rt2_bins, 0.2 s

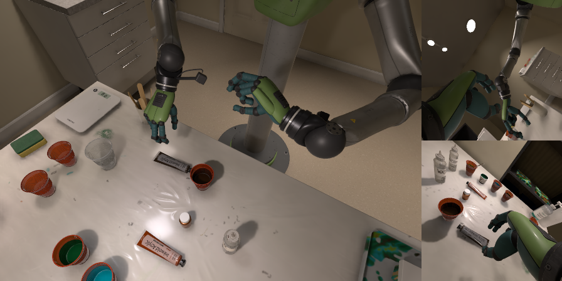R 642 84 138, -1 7 -100, 91 41 2, 44, tips 15 17 125, 24 77 126, 6 76 125, -10 40 66, -21 39 59. L 513 228 311, 34 -79 -51, 21 59 -78, 34, tips 16 -22 124, 23 -71 125, 7 -71 125, -10 -40 66, -21 -39 60. Camera 828 503 699, -38 -45 -81, -76 65 0

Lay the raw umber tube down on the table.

1 128 128 128 128 128 128 137 128 128 128 128 128 128 128 128 128 128 128 128 128 128 128 128 128 128 128 128 128 165 128 128 128 128 128 128 128 128 128 128 128 128 128 128 128
